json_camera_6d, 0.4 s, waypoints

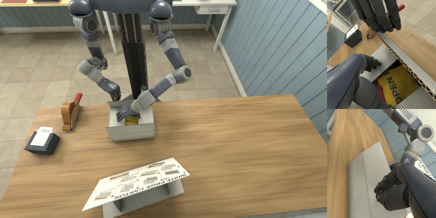R -277 -69 957, 17 73 66, 90 16 -41, 0, tips 14 42 123, 22 50 126, 4 49 125, -13 51 122, -25 51 108. L -202 46 947, -4 54 84, 100 4 2, 96, tips 15 8 123, 21 -105 124, 3 -107 126, -12 -107 122, -28 -103 103. Base. Camera 1745, 3 -54 -84
{"right": {"position": [-0.277, -0.069, 0.957], "rotation": [0.405, -0.661, 0.632, 0.898, 0.157, -0.411], "gripper": 0.000, "thumb": [0.014, 0.042, 0.123], "index": [0.022, 0.050, 0.126], "middle": [0.004, 0.049, 0.125], "ring": [-0.013, 0.051, 0.122], "little": [-0.025, 0.051, 0.108]}, "left": {"position": [-0.202, 0.046, 0.947], "rotation": [0.025, -0.839, 0.544, 0.999, 0.041, 0.016], "gripper": 0.096, "thumb": [0.015, 0.008, 0.123], "index": [0.021, -0.105, 0.124], "middle": [0.003, -0.107, 0.126], "ring": [-0.012, -0.107, 0.122], "little": [-0.028, -0.103, 0.103]}, "base": [0.000, 0.000, 0.000]}

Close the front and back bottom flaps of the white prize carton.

{"right": {"position": [-0.280, -0.030, 0.961], "rotation": [0.400, -0.682, 0.612, 0.899, 0.163, -0.406], "gripper": 0.000, "thumb": [0.014, 0.042, 0.123], "index": [0.022, 0.049, 0.125], "middle": [0.004, 0.049, 0.125], "ring": [-0.013, 0.052, 0.122], "little": [-0.028, 0.053, 0.109]}, "left": {"position": [-0.201, 0.046, 0.949], "rotation": [0.020, -0.841, 0.541, 0.999, 0.034, 0.017], "gripper": 0.096, "thumb": [0.016, 0.008, 0.123], "index": [0.021, -0.106, 0.124], "middle": [0.004, -0.105, 0.125], "ring": [-0.012, -0.107, 0.122], "little": [-0.028, -0.104, 0.103]}, "base": [0.000, 0.000, 0.000]}
